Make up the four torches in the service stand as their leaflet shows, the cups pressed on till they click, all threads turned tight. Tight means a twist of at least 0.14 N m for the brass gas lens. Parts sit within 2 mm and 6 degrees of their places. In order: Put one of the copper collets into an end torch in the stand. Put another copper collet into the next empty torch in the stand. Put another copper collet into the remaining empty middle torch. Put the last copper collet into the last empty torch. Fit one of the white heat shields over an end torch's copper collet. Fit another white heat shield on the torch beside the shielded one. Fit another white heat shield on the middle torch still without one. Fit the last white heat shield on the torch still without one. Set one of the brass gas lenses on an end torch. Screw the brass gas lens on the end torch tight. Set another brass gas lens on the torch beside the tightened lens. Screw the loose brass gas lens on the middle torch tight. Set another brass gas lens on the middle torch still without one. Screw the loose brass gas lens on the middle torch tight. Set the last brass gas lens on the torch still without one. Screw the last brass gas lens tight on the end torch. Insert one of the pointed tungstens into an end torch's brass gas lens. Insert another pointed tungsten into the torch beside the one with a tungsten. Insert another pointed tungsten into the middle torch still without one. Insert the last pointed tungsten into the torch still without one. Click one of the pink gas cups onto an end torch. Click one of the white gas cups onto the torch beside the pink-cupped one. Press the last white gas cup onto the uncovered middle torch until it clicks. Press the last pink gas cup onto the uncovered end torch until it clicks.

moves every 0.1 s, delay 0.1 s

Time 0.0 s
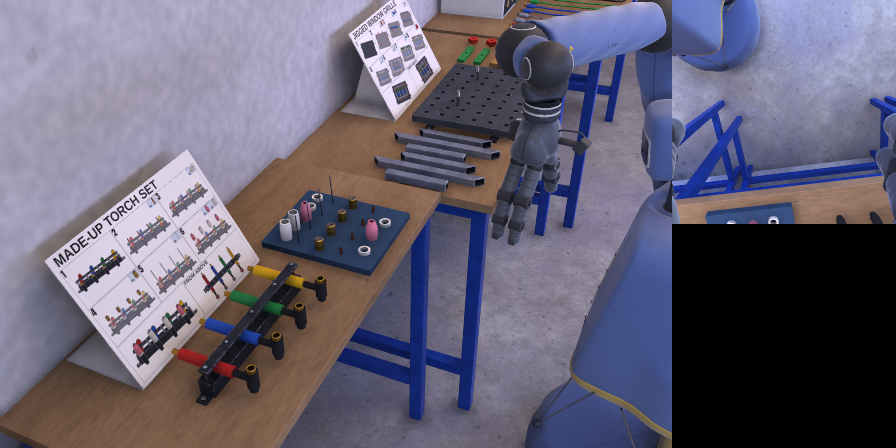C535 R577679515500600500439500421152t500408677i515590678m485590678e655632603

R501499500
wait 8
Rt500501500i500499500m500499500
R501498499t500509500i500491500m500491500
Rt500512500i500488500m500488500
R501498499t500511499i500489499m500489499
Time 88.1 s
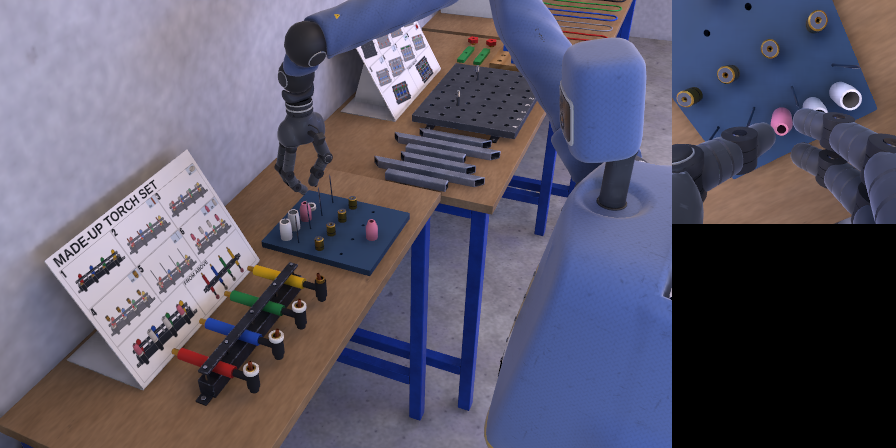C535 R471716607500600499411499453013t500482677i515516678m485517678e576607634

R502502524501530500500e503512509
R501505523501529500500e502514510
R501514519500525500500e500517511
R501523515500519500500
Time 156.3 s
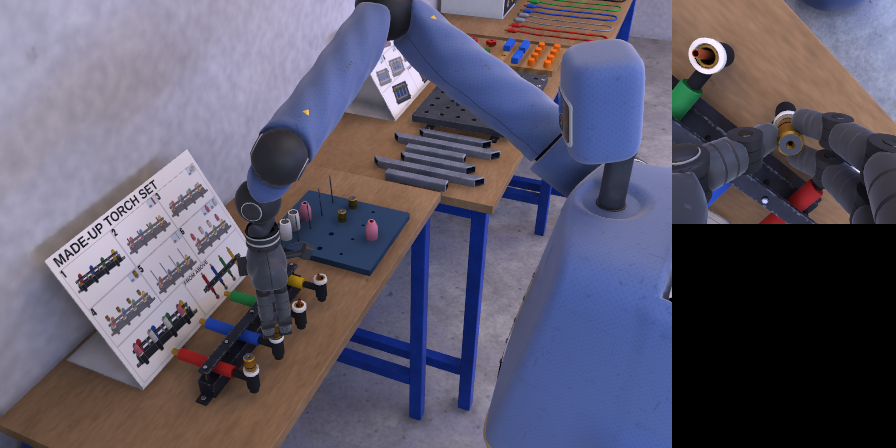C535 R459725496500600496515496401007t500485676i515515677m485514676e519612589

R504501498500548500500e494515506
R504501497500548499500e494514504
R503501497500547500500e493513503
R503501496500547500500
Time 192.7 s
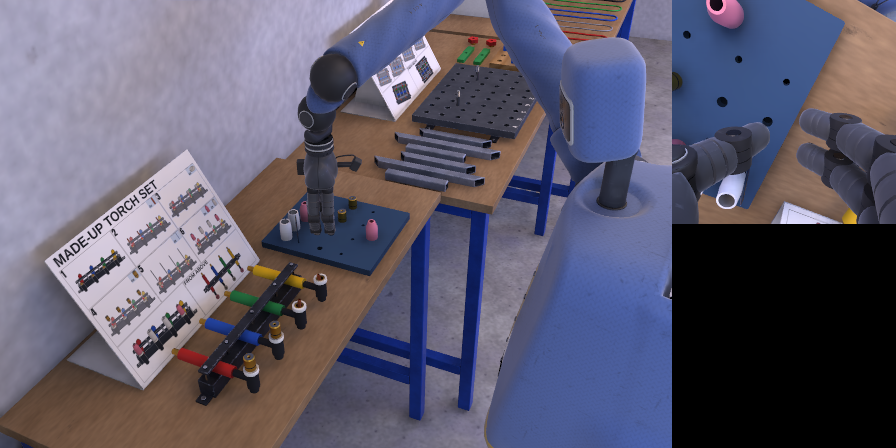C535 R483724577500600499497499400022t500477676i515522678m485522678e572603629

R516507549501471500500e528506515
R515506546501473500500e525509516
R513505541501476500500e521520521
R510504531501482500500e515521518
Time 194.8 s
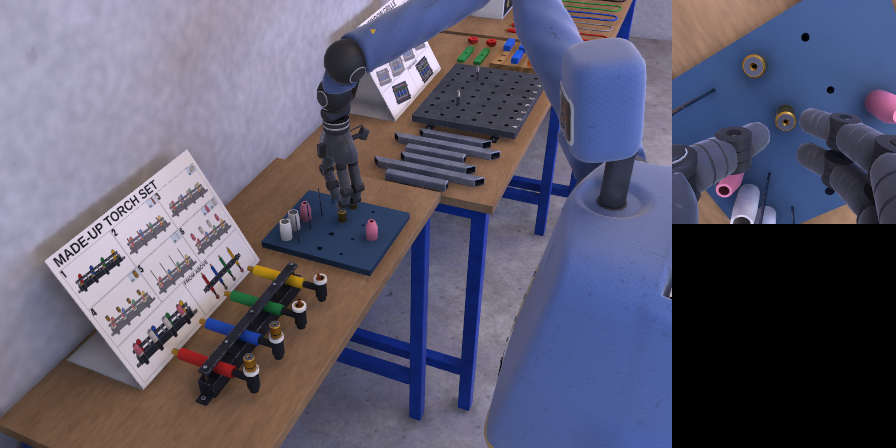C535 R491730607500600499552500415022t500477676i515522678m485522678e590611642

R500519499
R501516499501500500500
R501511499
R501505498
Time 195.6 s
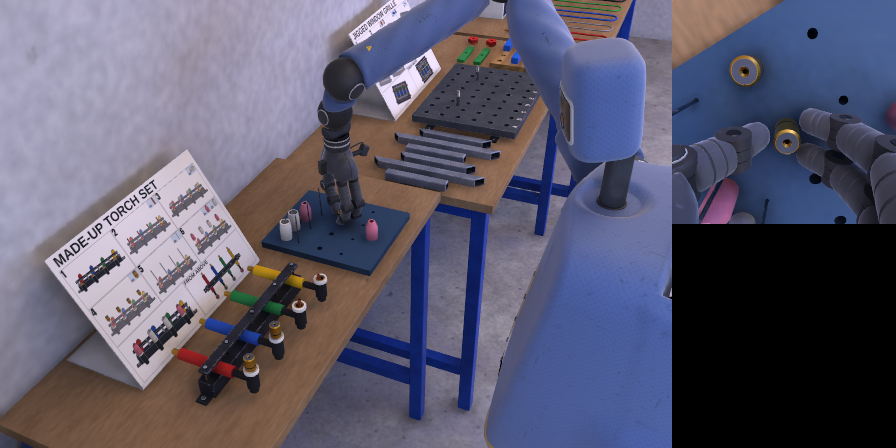C535 R491740607500600500552500415022t500477676i515522678m485522678e586615644

Rt500505500i500494500
Rt500505500i500494500m500494500
Rt500505500i500494500m500494500
Rt500499500i500499500m500494500
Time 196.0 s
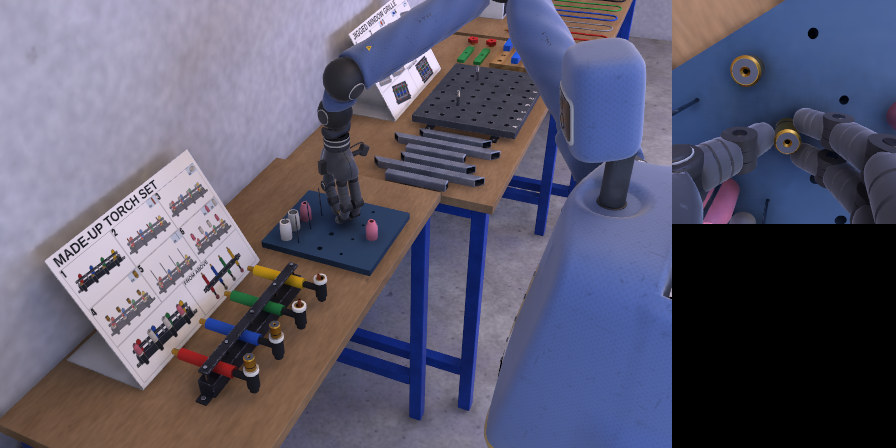C535 R491740607500600500552500415012t500482677i515516679m485516678e586615644

Rt500503498i500496498m500497498
Rt500508497i500493497m500495497
Rt500511496i500493497
Rm500495498
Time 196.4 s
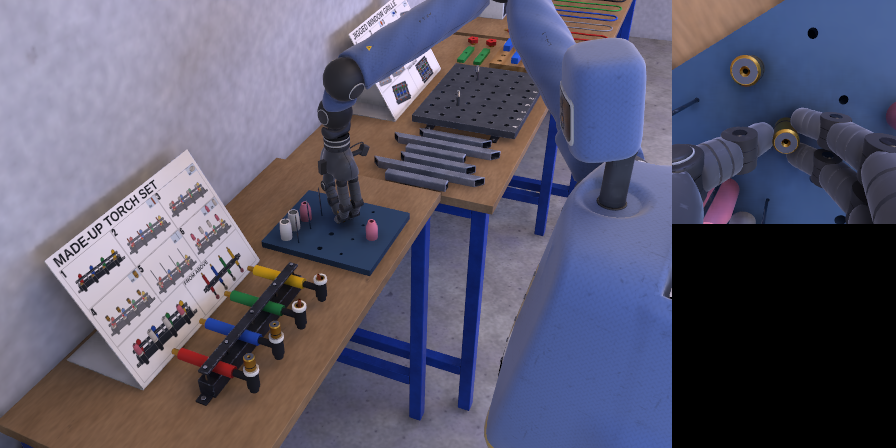C535 R491740607500600500552500415010t500482677i515514678m485513678e586615644

Rt500508497
Ri500493497
hold
R500497499
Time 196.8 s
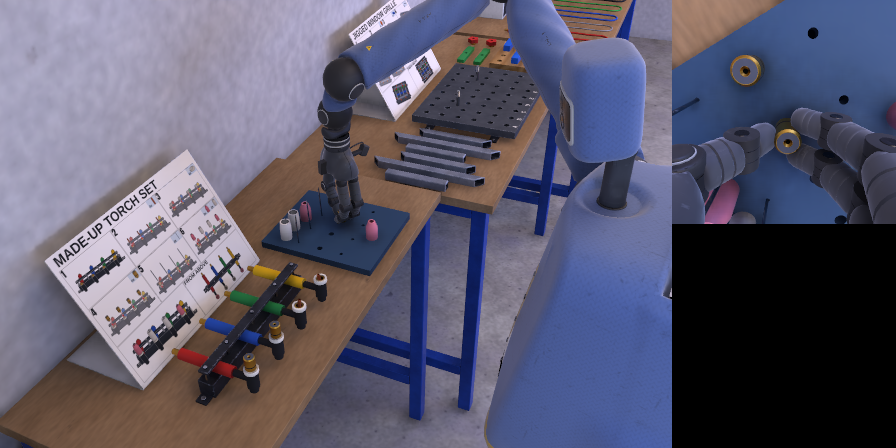C535 R491740607500600500552500415008t500483676i515515678m485513678e586615644

R500492499
R500486498
R499477495500498500500
R498472490500494500500
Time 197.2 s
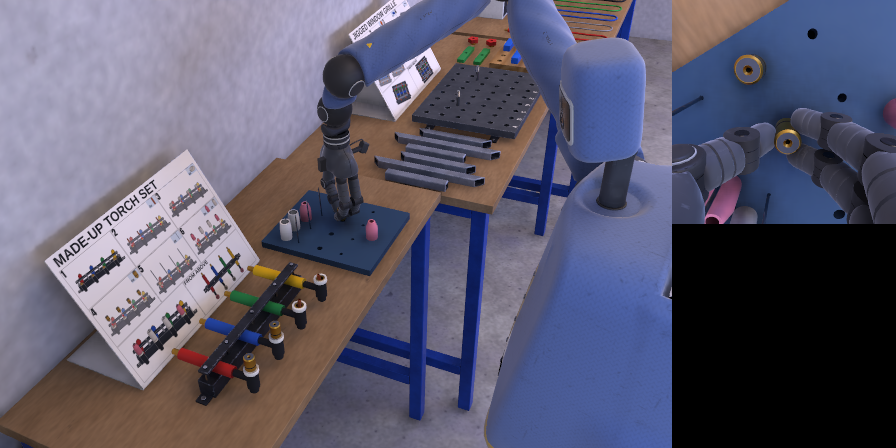C535 R490737607500600500552500415008t500483676i515515678m485513678e587614643

R495474476500485499500e492483487
R491480461500475499500e482481481
R487486452501469499500t500508497m500494498e476482480
R488489451500468500500t500510496i500492497m500493497e475485480
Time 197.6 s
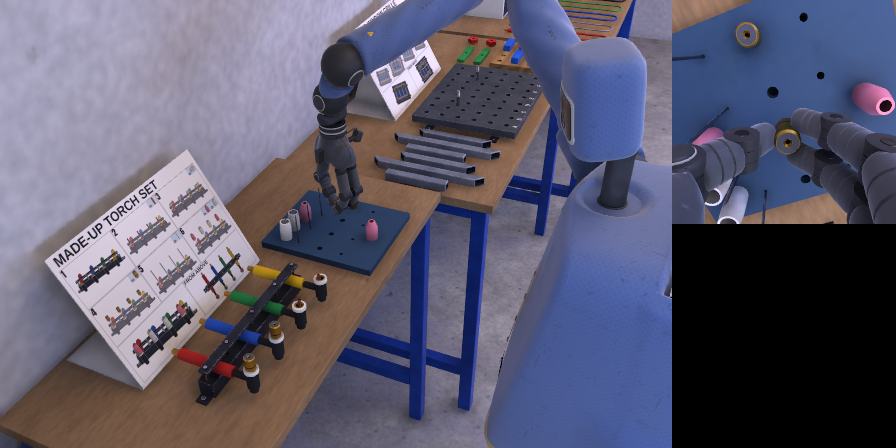C535 R488727598500600500569500428008t500483676i515515678m485513678e585607637

R488489452500469500500t500511496i500491497m500492497e476485479
R489489453500469499500e475486478
R489489452500469499500i500490497e475487477
R488489451499468500500i500490496e476487476
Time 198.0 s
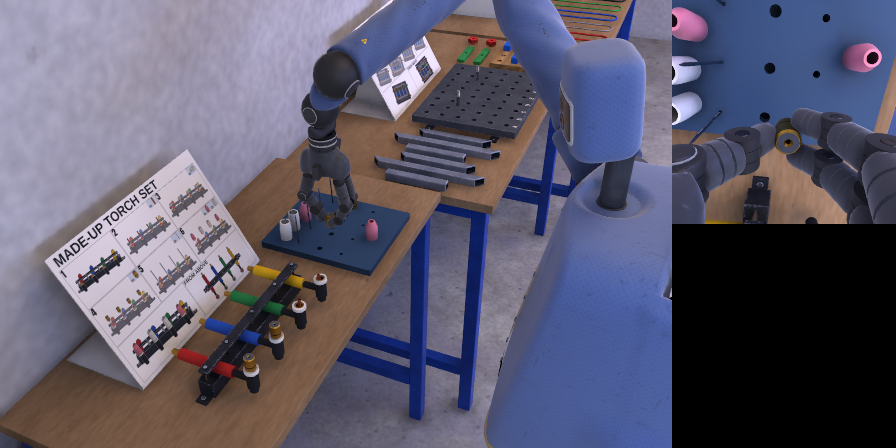C535 R484723577501600502594500467008t500484676i515515678m485513678e574599627

R488489452499468499500e476487475
R488489452499469499500e476487473
R488489452500469499500
R488489451500469500500
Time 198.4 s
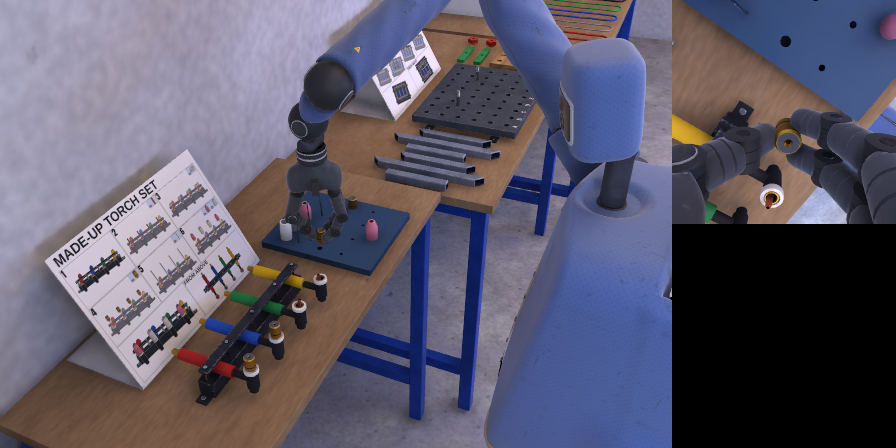C535 R479719557501600502599498514008t500484676i515515678m485513678e563592614

R488489452499469500500
R488490452499468499500e479489468
R488490452499469499500e480487465
R488490452500469499500
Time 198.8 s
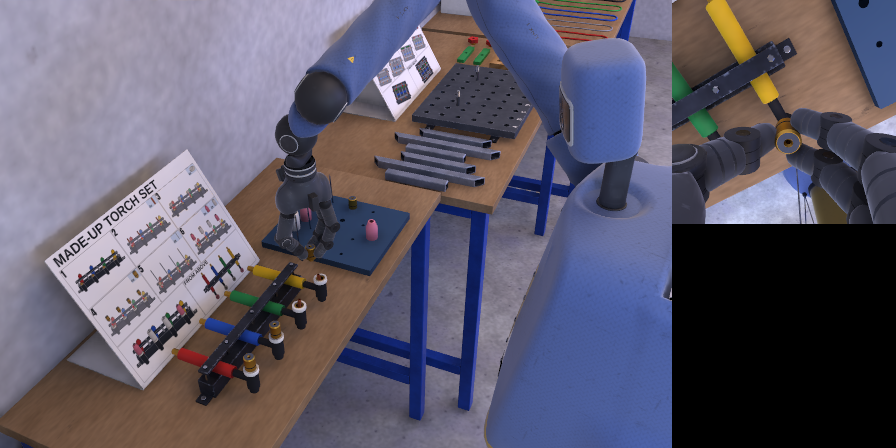C535 R475715539501600503585498552008t500484676i515515678m485513678e554586600

R489492454500470499500
R490498460499474499500
R494507474499483500500
R498515489499493500500
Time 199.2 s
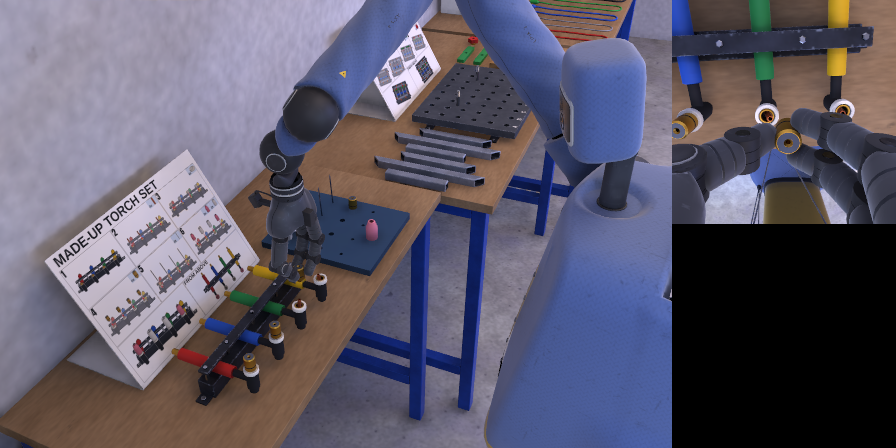C535 R470712518502600504550496586008t500484676i515515678m485513678e546582584

R501515498
R501510499
R500504498
hold
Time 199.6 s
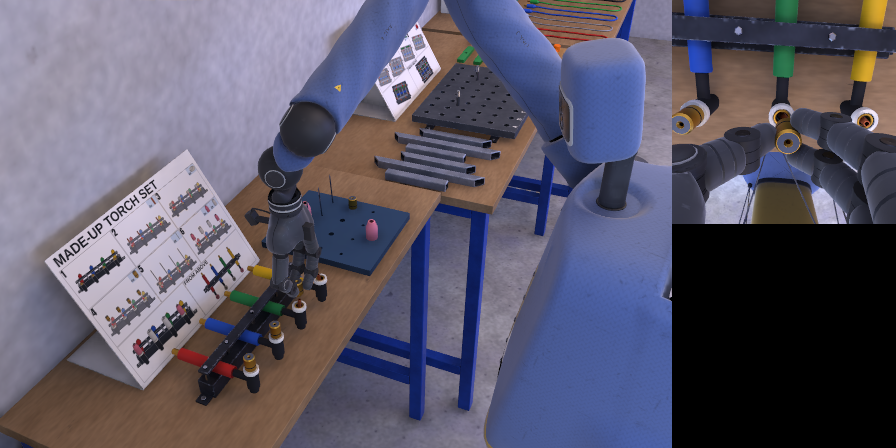C535 R470718515502600503545496589008t500484676i515515678m485513678e542585583

hold
R501499499
hold
hold
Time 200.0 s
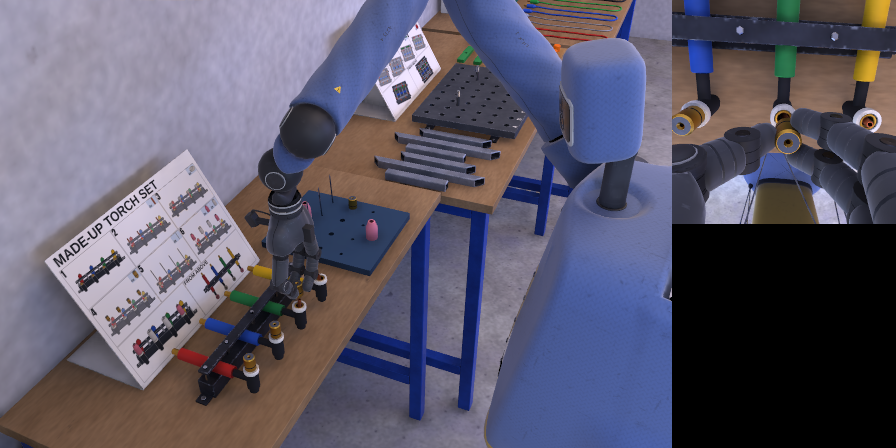C535 R470719515502600503545497589008t500484676i515515678m485513678e541585583

hold
hold
R501503500500500501500e500501500
R501506500
R501506499500500501500
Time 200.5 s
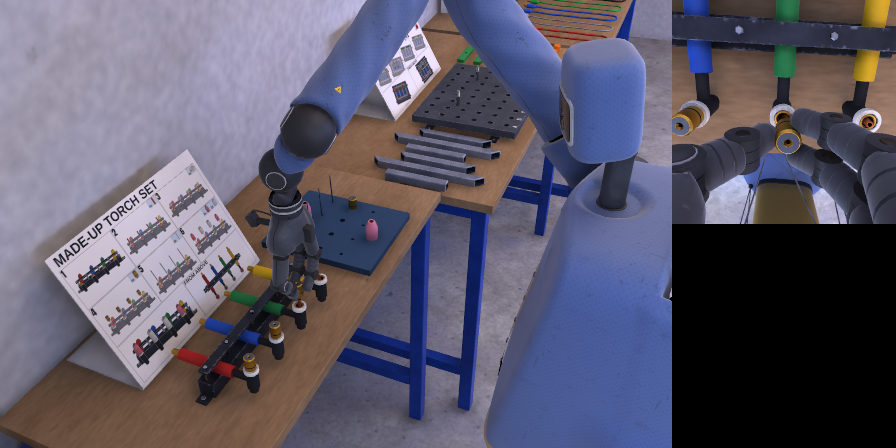C535 R470719515501600503545497589008t500484676i515515678m485513678e542585583

R500505498
R500504497
R499504496
R499504496
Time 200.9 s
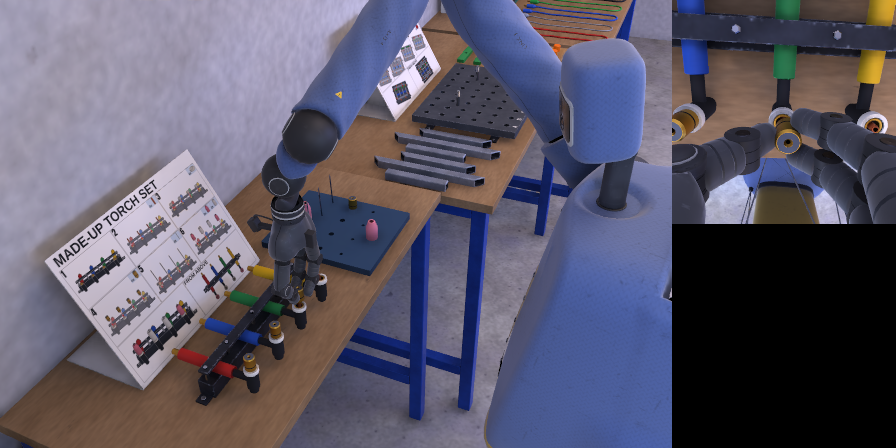C535 R470722515501600503545497589008t500484676i515515678m485513678e540586584

R500504497
R500503499
R501503499
hold
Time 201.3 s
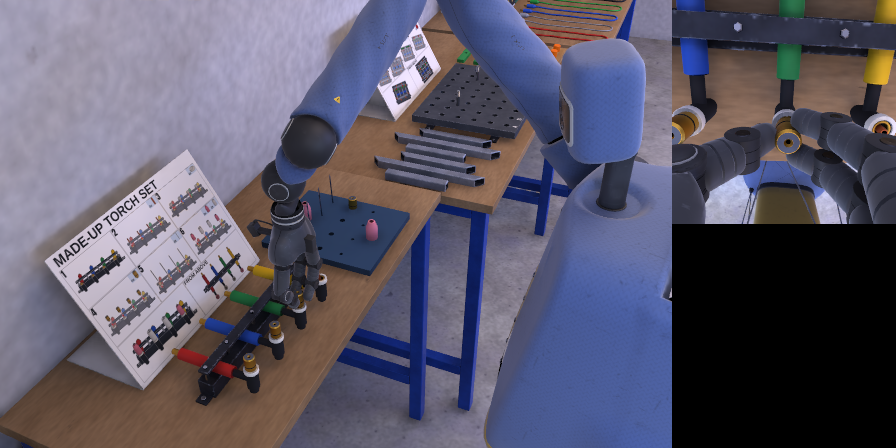C535 R470724515501600503545497589007t500484676i515515678m485513678e539587583

hold
R500501499
R500501499500502500500t500512495i500489496
R500501499500511500500m500492497
R500501499500523500500t500513495
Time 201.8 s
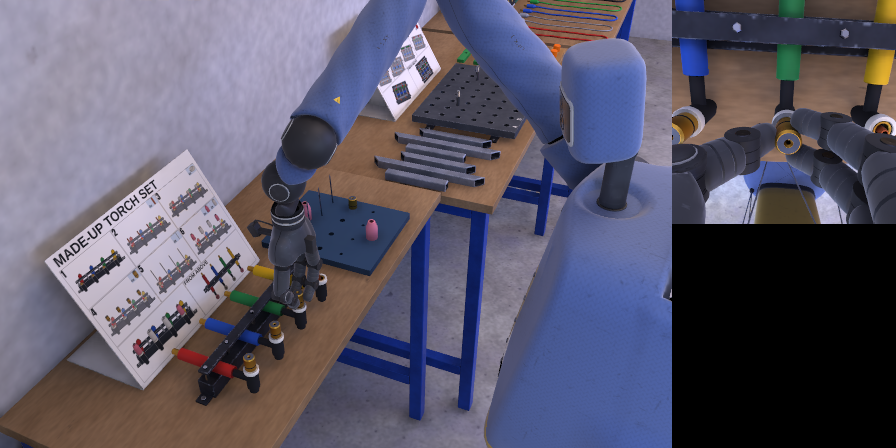C535 R470724515500600503546498589007t500484676i515515678m485513678e539588584

R500501500500536500500e493512509
R500501500500545500500
R500501500500550500500
R500501501500551500500e492517514
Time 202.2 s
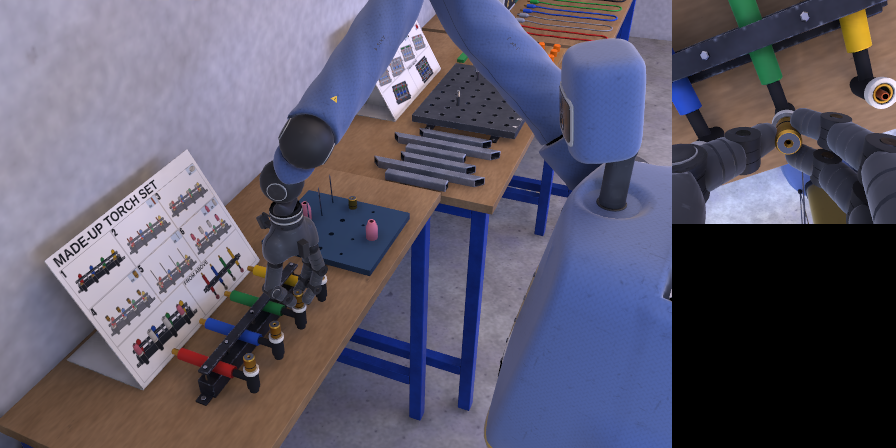C535 R469724515501600502582498558007t500484676i515515678m485512678e537592587

R500501501500550500500
R501501500500550500500
R501501501500551499500e495517514
R502501501500551499500
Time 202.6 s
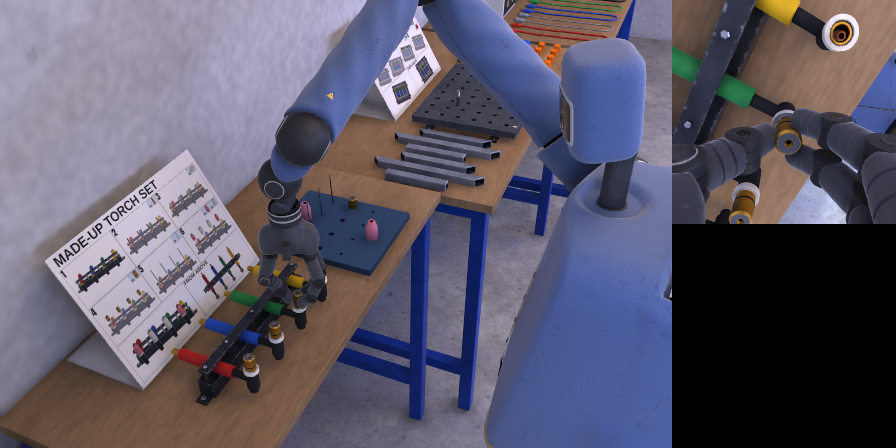C535 R469724515502600500599498488007t500484676i515514678m485512678e534598594

R502501500500551500500
R502501500500551500500e496517515
R503501500500550500500
R503501499500549500500
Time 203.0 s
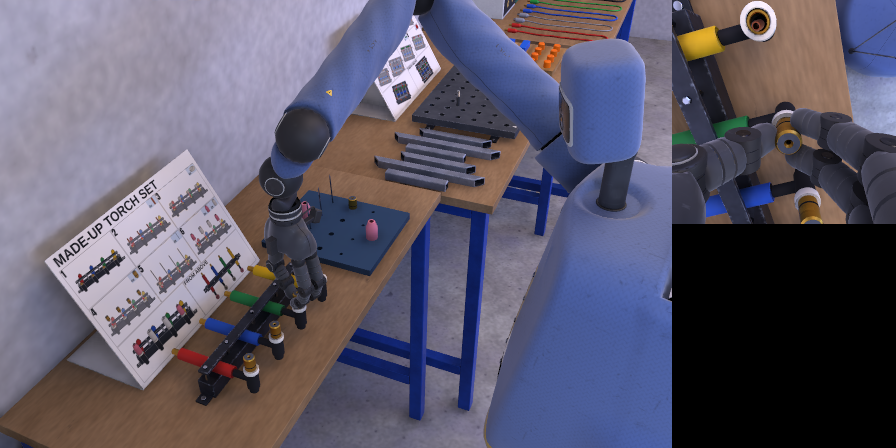C535 R469724516502600498565497424007t500484676i515514678m485512678e533604600

R503501499500549499500e497515511
R503501499500549499500
R503501499500548500500
R503501498500548500500e496513508
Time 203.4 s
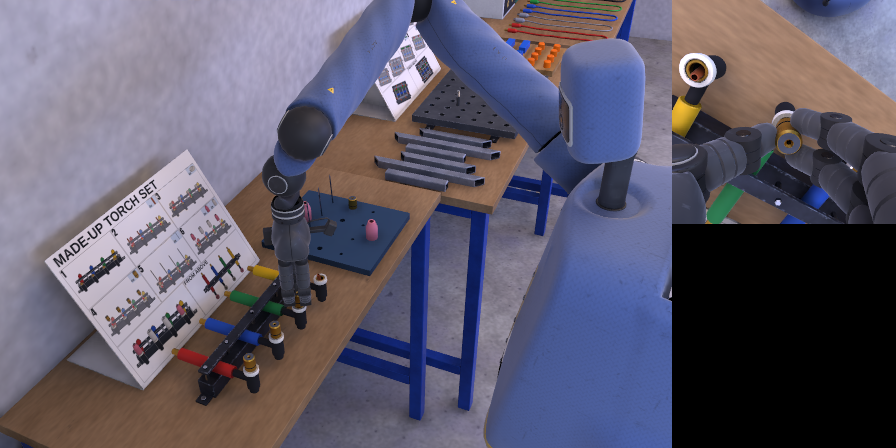C535 R469724516500600497498497400007t500484676i515514678m485512678e532610604

R503501498500549500500
R503501497500549500500e496511505
R502501497500548500500
R502501497500548499500
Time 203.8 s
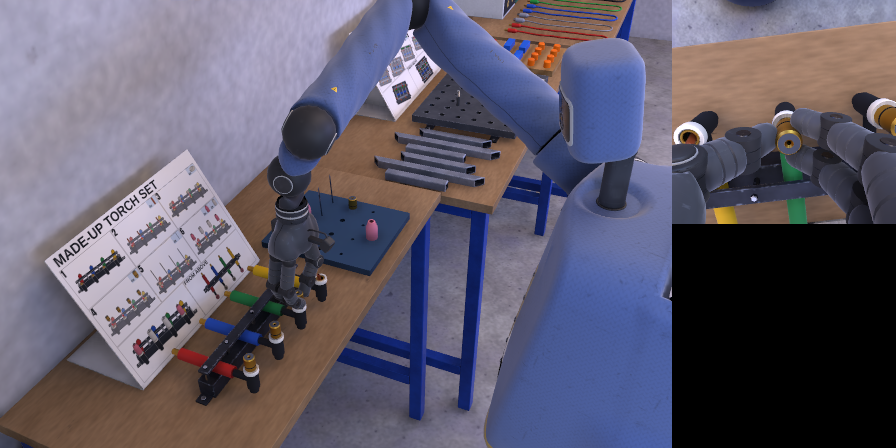C535 R470724516498600497434497425006t500484676i515515678m485512678e531614607

R502501497500548499500e494510502
R502501497500548500500
R501501497500538500500
R501501498500519500500
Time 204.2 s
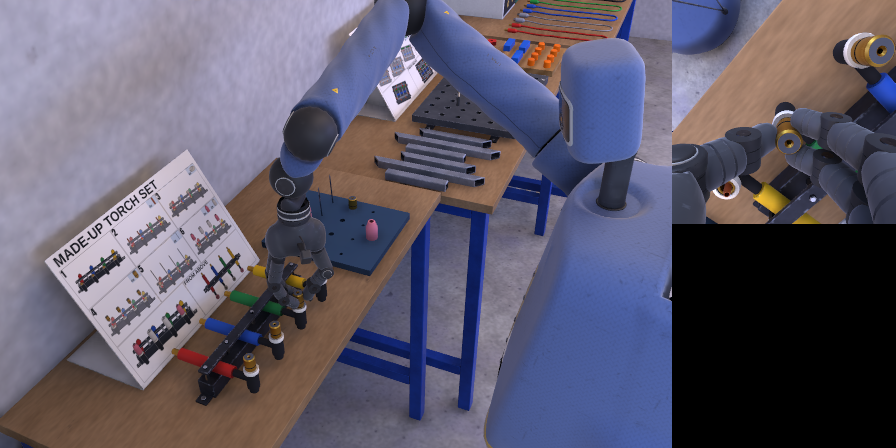C535 R471725516497600499401497486006t500485676i515515678m485512678e529618608

hold
Ri500488495m500493497
hold
R501501498500501500500t500506498i500494498m500496499e501497498
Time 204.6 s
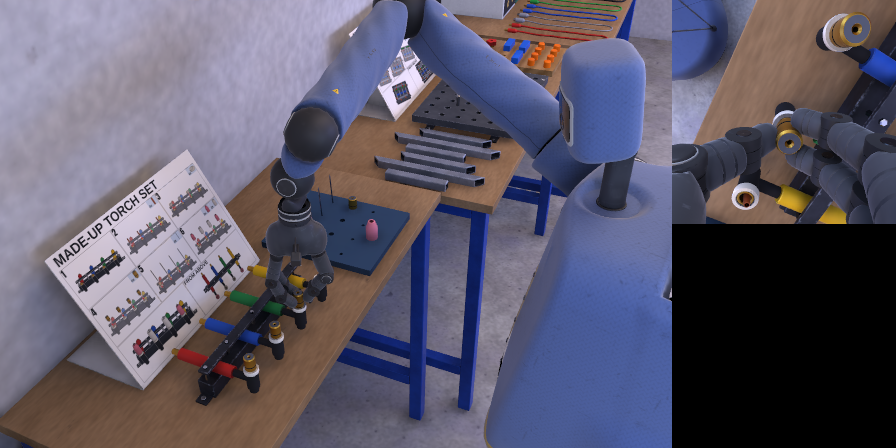C535 R471725516497600499400497502006t500485676i515515678m485512678e528619608

R501501498500503500500t500499500i500500501m500499500e503492496
R501501498500494500500t500498500i500501500m500501500e506484493
R500501499500478500500t500497500i500503500m500503500e507484494
R500500499500465500500t500497500i500503499m500504500
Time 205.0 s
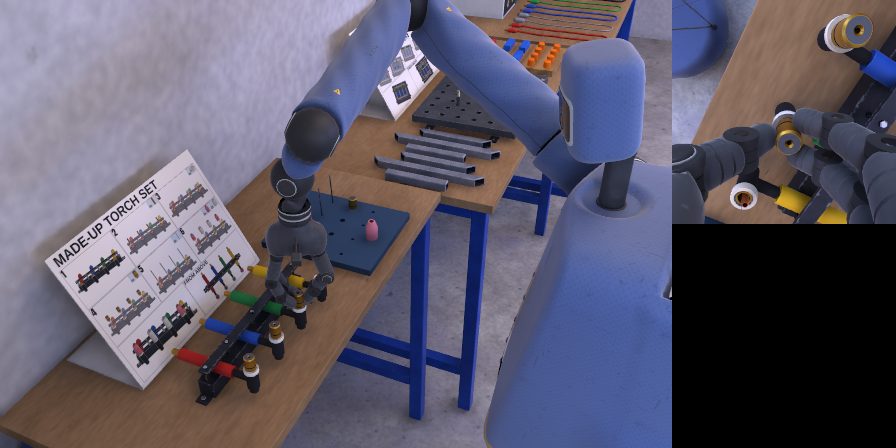C535 R471725516497600499400497496010t500482676i515516679m485513678e530615606

R501500500500457499500t500492500i500508499m500510500
R500499500501453499500i500507500m500511500e505492497
R499498500501452500500t500495500i500505500
R499498500501452500500m500503500e504489494
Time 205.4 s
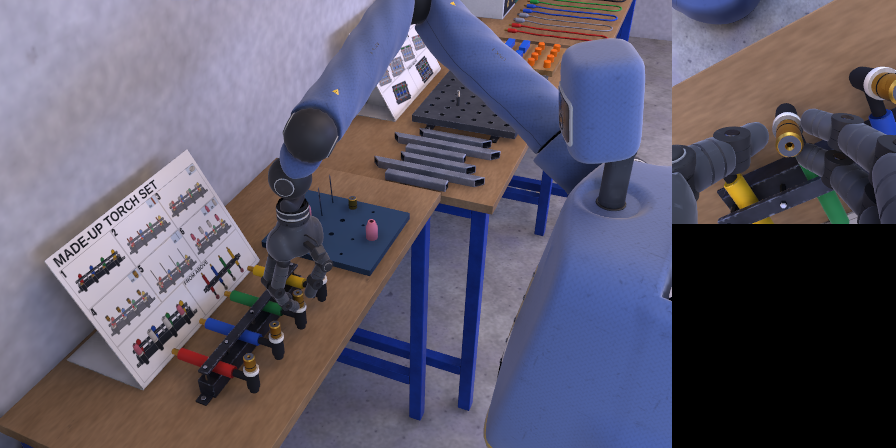C535 R470725516498600498422498437026t500475676i515523678m485523678e532610604

R499498499500452499500
R499499499501452499500e502489492
R498498499501452500500m500499500
R499498499501454500500
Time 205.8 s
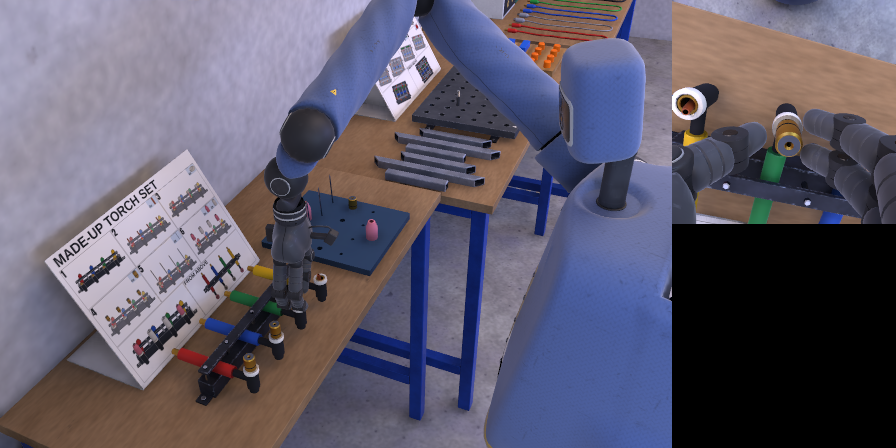C535 R470725516500600499483499402028t500474676i515524678m485525678e533605601

R499498499500455500500
R499499498500453500500
R499499498501451501500
R499499498501450501500
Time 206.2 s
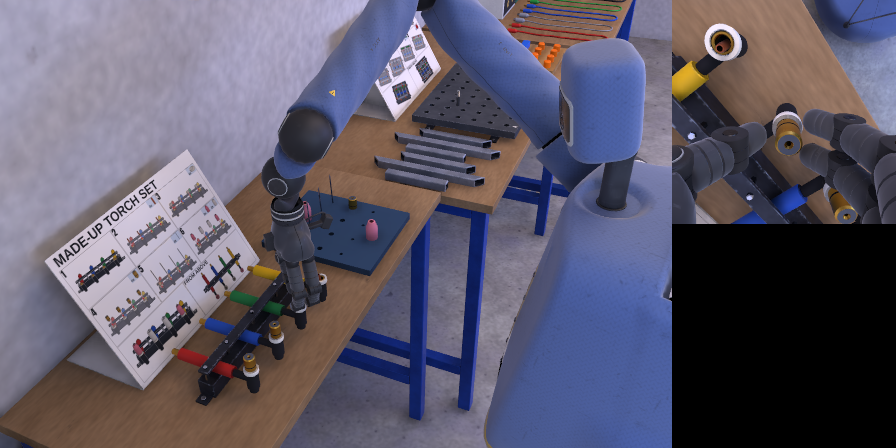C535 R469725516501600499550499413027t500474676i515524678m485524678e534602598

R499498497500450500500e504489491
R500498497500450500500
R500499497500450500500
R500499498500449500500e505488490
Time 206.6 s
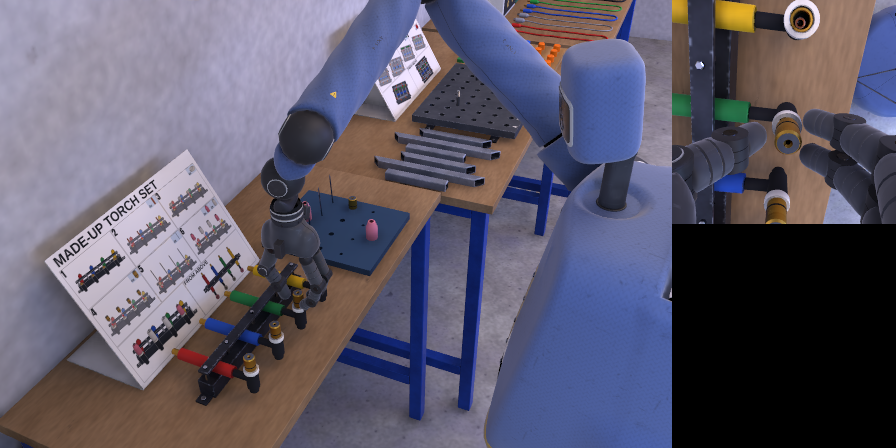C535 R469724515500600500595500470027t500474676i515524678m485524678e536597594

R500499497500450500500
R501498497500450501500e506487489
R501499497500450500500
R501499498500450500500e505488488
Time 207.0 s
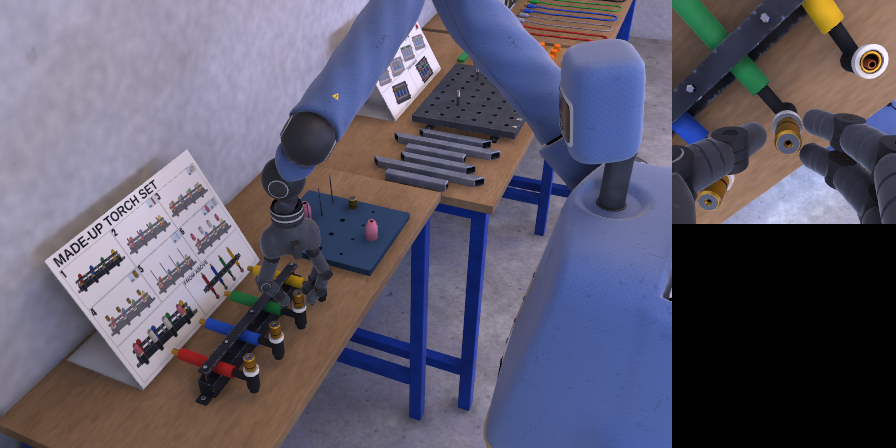C535 R469724515500600500594500534027t500474676i515524678m485524678e538591588

R501499498500449500500
R501498498500450500500
R501499498500450500500e506488488
R502499498500450500500
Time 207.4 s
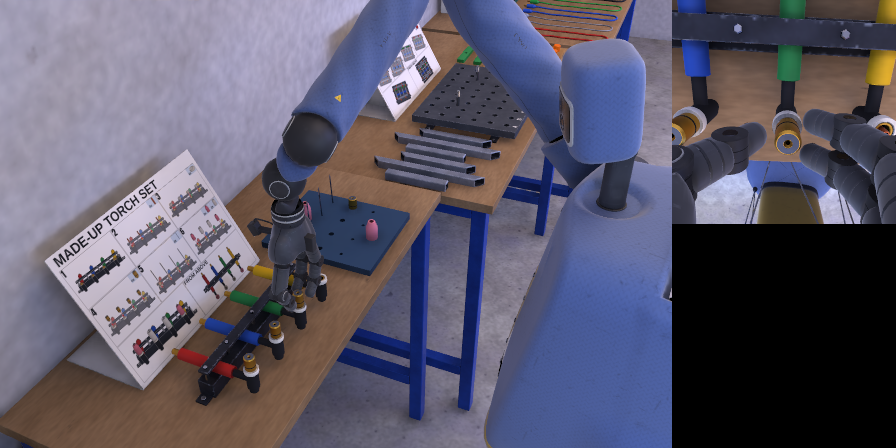C535 R469724515500600500537500593027t500474676i515524678m485524678e541585583

R502499498500450500500
R502499499500450500500e506489488
R502499500500449500500t500505500i500495500m500496500
R502499499500449500500e507489485
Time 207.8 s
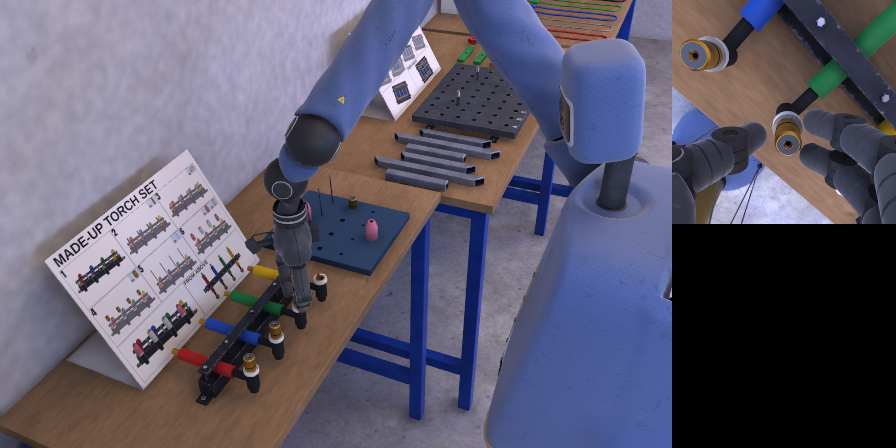C535 R470724515500600500464499593027t500475676i515524678m485524678e544580577

R501499499500451500500i500495500m500496500
R501498500500456499500t500504500i500495500m500496500
R501498500500465500500t500504500i500495500m500496500
R501499500500482500500t500504500i500495500m500496500e501496494
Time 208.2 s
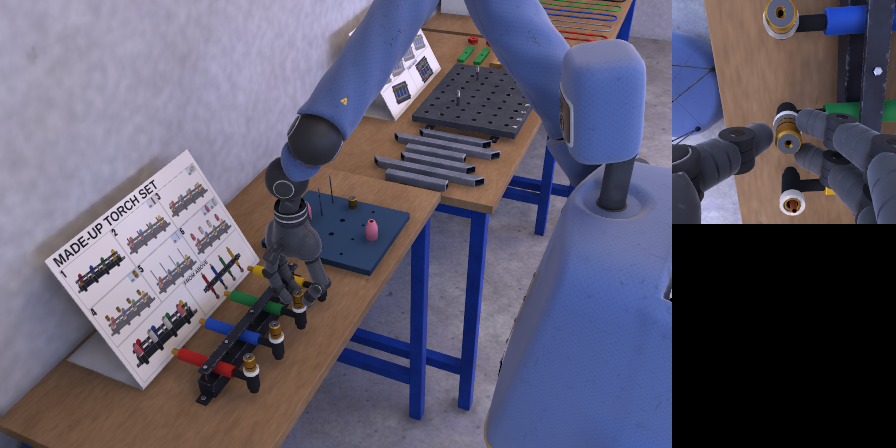C535 R470724515500600500413500550016t500480676i515518678m485519678e547575571

R500499499500496500500t500504500i500495500m500495500
R500499498500502500500t500499500i500500499
R500500498500504500500t500499500i500500499m500495500
R500499498500509500500t500505498i500496498m500498499
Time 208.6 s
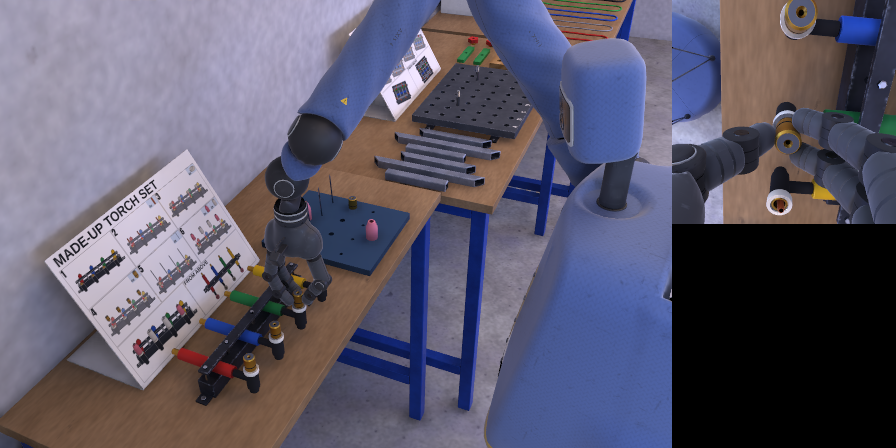C535 R471724515500600500410500543012t500482677i515516678m485516678e548574569

R500499498500517500500t500510497i500492498m500495498
R500499498500532500500t500511496i500491498m500493497
R499499497500544500500m500493497e493511514
R499499498500550500500t500510496i500491497m500492497
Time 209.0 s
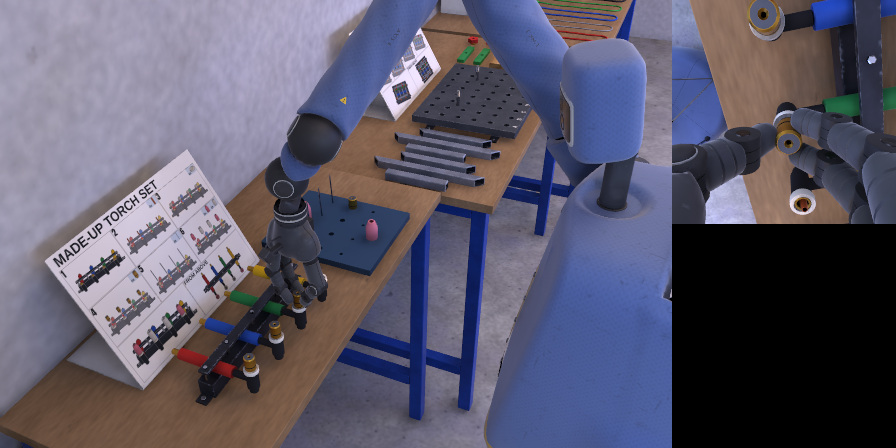C535 R470724515500600500430500571008t500484676i515514678m485514678e546576572

R499499498500551500500t500512495i500490496m500491496
R499500498500551500500t500513495e491513515
R498499498500551500500
R498499498501551500500i500489496m500492497
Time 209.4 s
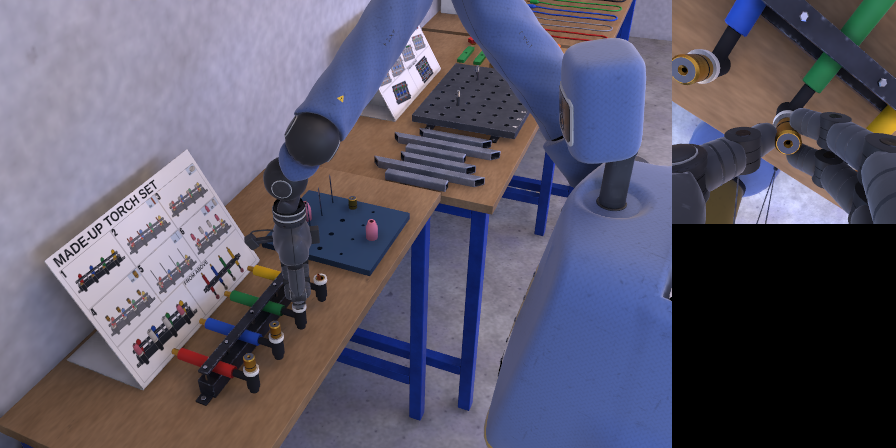C535 R470724515500600500498500600007t500484676i515514678m485513677e543581579

R499499499501551500500e493514513
R499499500500550500500
R499499500500550500500e493514514
R499499500500551500500
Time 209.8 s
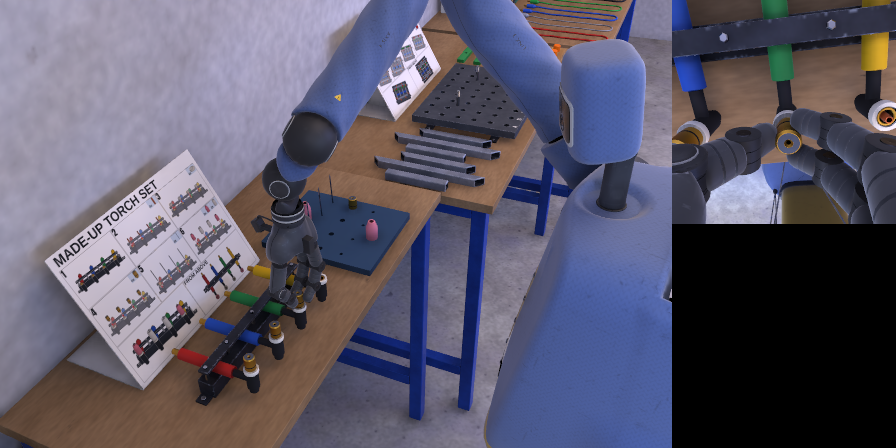C535 R469724515500600500566500575007t500484676i515514678m485513677e541587585

R499499500501551500500e493514512
R500499500500551500500
R500499500500551500500e494513512
R500500501500551500500
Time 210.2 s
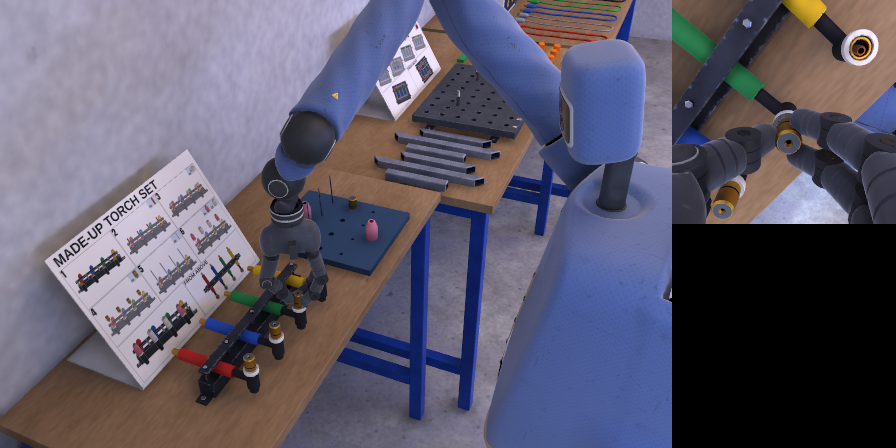C535 R469724515500600499600500509007t500484676i515514678m485513677e538593590

R501499500501550500500
R501499500501550500500e494514510
R501500500500550500500
R502500500500550500500e496513510
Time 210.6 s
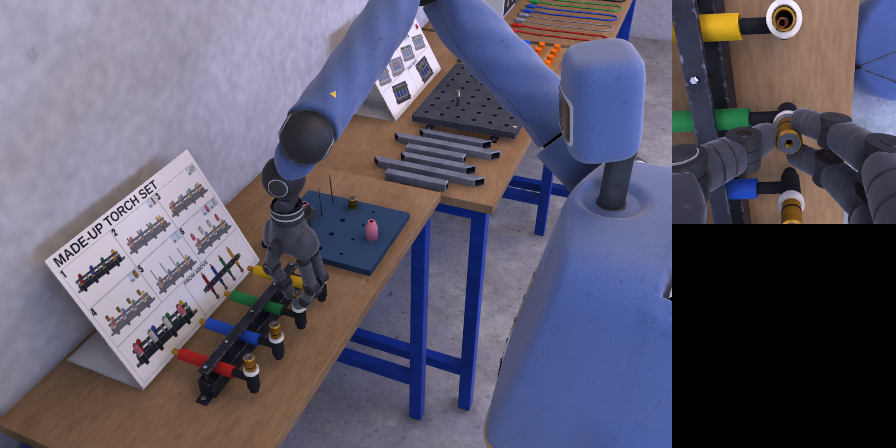C535 R469724516500600500579500439007t500485676i515514678m485513677e535598595

R502500500500549500500
R502499499501549500500
R502499499500548500500e495512508
R502500498500548500500
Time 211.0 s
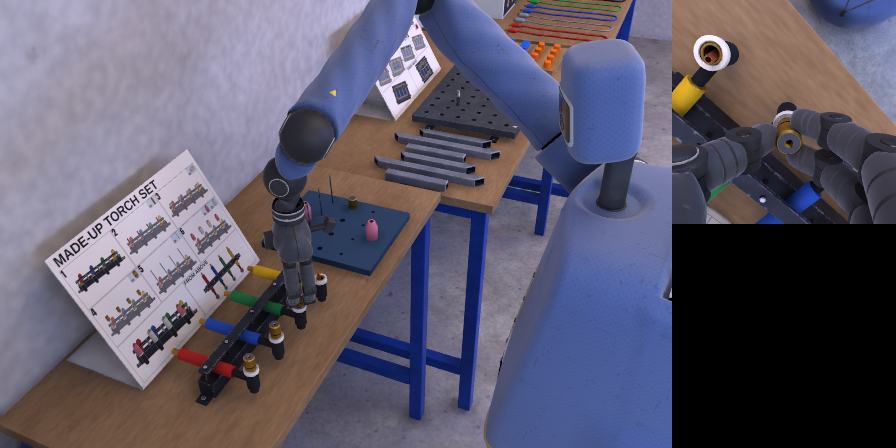C535 R469724516500600500518500402007t500485676i515514678m485513677e533604599

R502500498500549500500
R502499498500549500500e495512507
R502499498500548500500
R502500497501548500500t500513494i500488495m500493498
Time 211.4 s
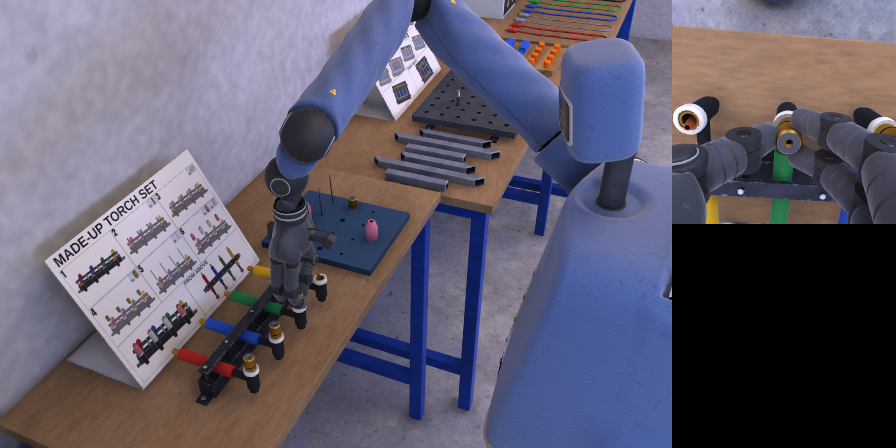C535 R470724516500600500449500414007t500485676i515514678m485513677e532608602

R501500497500549500500e495512504
R501500497500549500500
R501499497500548500500
R501500497500547500500e494511504
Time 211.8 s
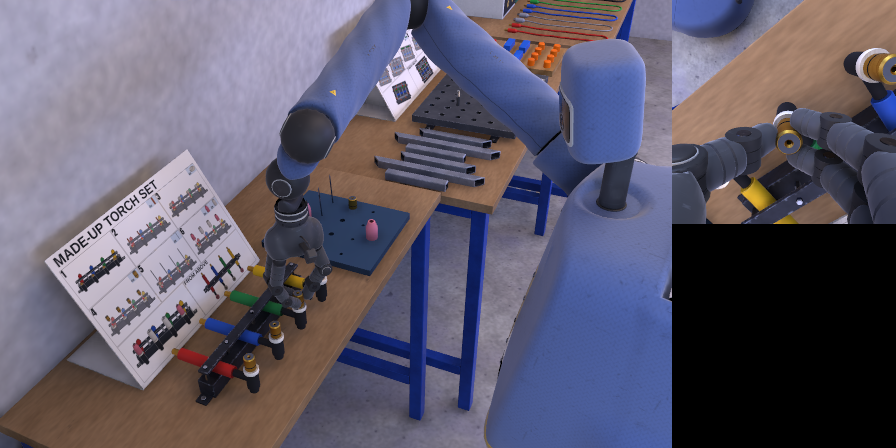C535 R470724516500600500408500461007t500485676i515514678m485513678e530613604

R500500497500533500500
hold
hold
hold
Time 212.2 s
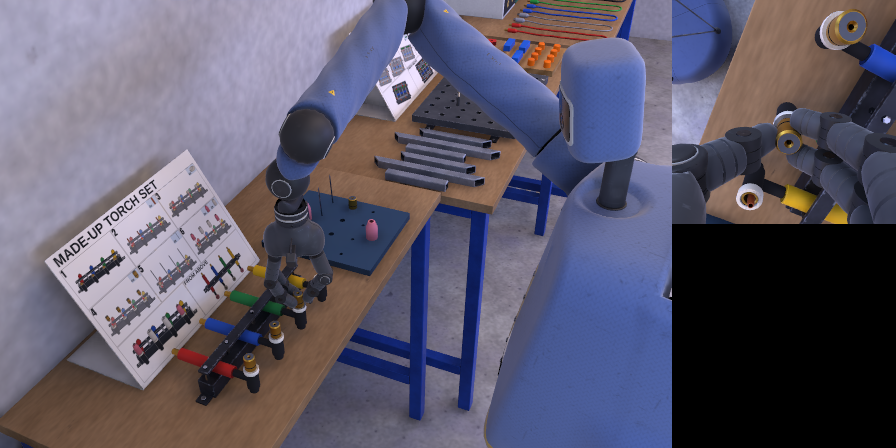C535 R471725515500600500400500507007t500484676i515514678m485513678e528616605

R500499498500501500500t500508497i500493497m500496498e501497498
R500499498500500500500t500501500i500499500m500499500e505488494
R500499498500487500500t500499500i500501500m500501500e508482491
R501499499500471500500t500498500i500503500m500503500
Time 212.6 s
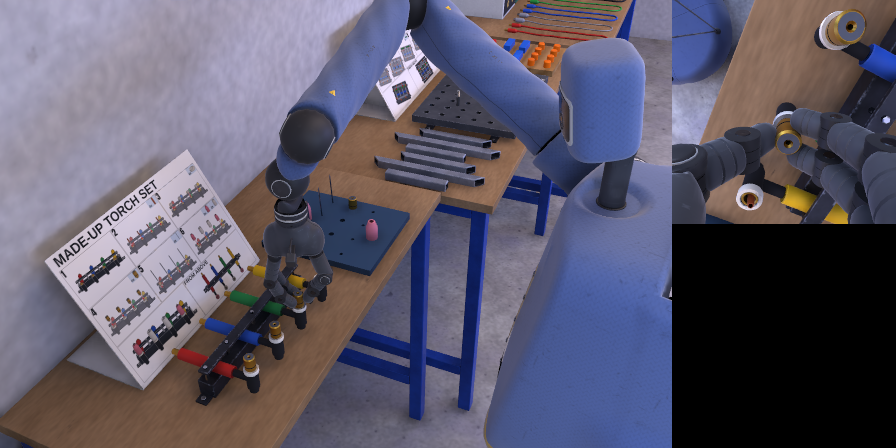C535 R470724515500600500400500505008t500483677i515515678m485513678e529613604

R501500500500460500500t500497500i500504500m500504500e505490496
R500500500500454500500t500494500i500506500m500507500
R499499500500451500500t500493500i500508500m500510501e505489494
R499498500500451500500i500506500m500508500
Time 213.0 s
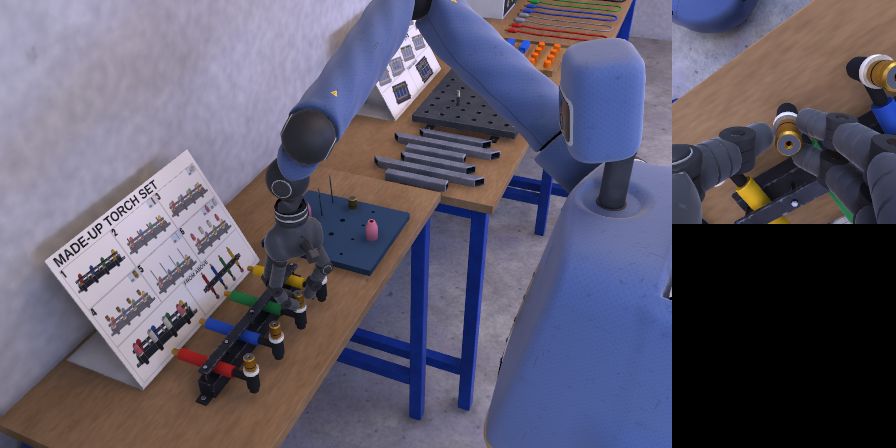C535 R470725516500600500415500447018t500479677i515520678m485519678e532607601

R499498500500452500500i500503500m500504500
R500499500500454500500e504491494
R499499500500455500500m500499500e501496497
R499498499500454500500
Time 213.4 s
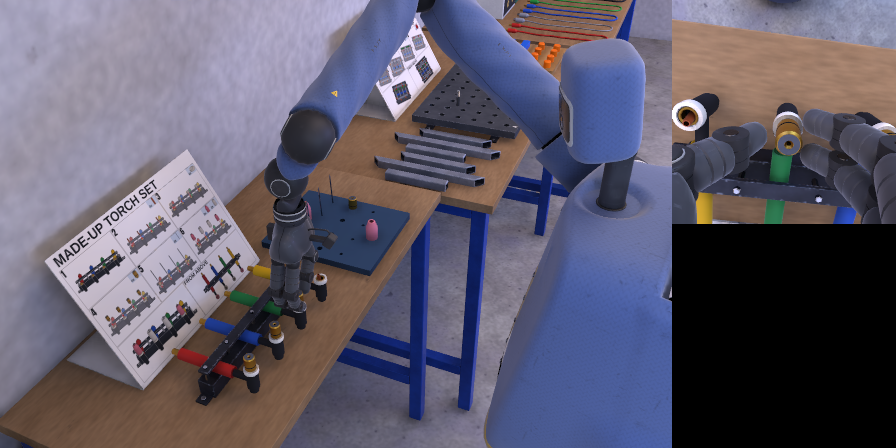C535 R470725516500600500469500405027t500475677i515524678m485525678e534602598

R498500499500452500500
R499499498501452500500
R499499498501452500500e504489490
R499498497500452500500
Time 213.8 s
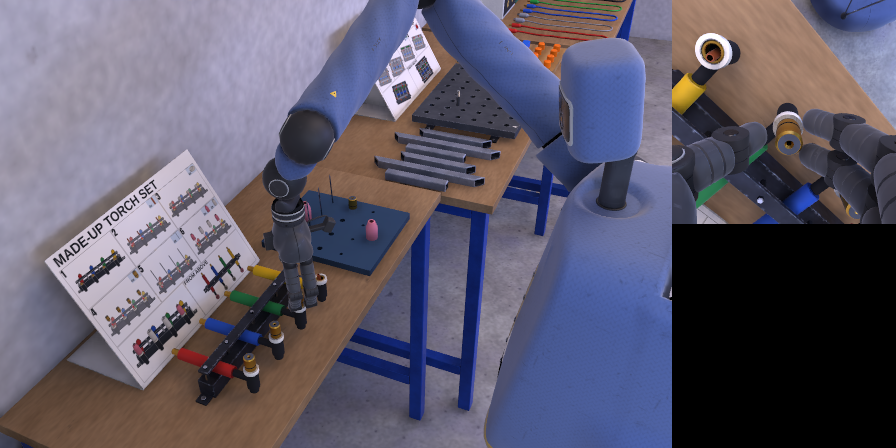C535 R469725516500600500538500408027t500475677i515524678m485524678e535600597

R499499498500451500500e505489491
R499499498500451500500
R500499498500451500500e504488490
R500499497500450500500
